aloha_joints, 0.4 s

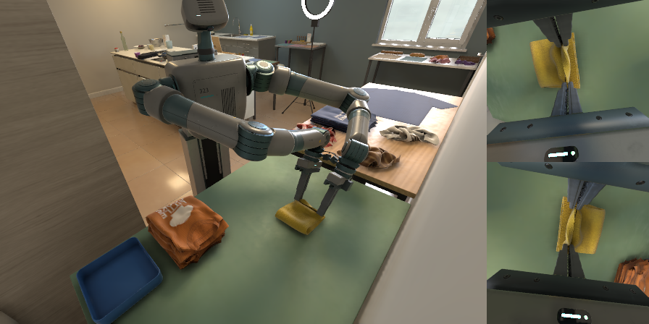R joints 82 -23 -109 77 82 -99 89, 457 174 41, 16 -41 -90, 19 -88 44, 4. L joints 68 52 -86 106 89 -59 -120, 564 194 40, 2 -44 -90, -19 88 -44, 4. Torso joints 686. Base. Camera 936 -346 699, -72 40 -57, 51 86 -4
[1.190, 0.913, -1.501, 1.856, 1.557, -1.035, -2.089, 0.03, 1.427, -0.404, -1.905, 1.341, 1.427, -1.725, 1.559, 0.03, 0.686, 0.000, 0.000, 0.000]

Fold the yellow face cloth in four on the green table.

[1.188, 0.919, -1.500, 1.856, 1.558, -1.033, -2.095, 0.00, 1.390, -0.406, -1.870, 1.320, 1.384, -1.764, 1.545, 0.00, 0.686, 0.000, 0.000, 0.000]
